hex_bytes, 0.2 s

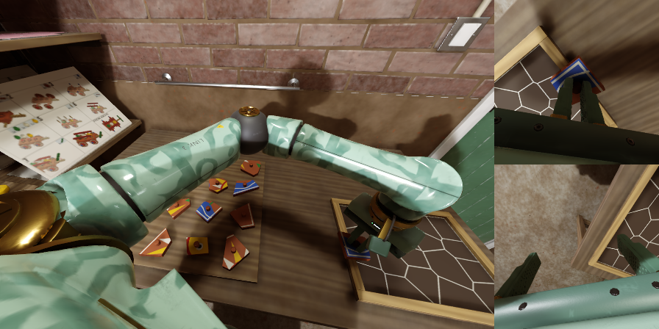R 469 287 -66, 0 100 1, -48 -1 88, 110. L 260 397 165, -1 100 0, -53 -1 85, 12. Base. Head 37 42. Camera 1286, 0 67 74, 100 0 0

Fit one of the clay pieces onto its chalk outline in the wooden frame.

80080080080080080000079064783C7FC800829FFF800800800800800
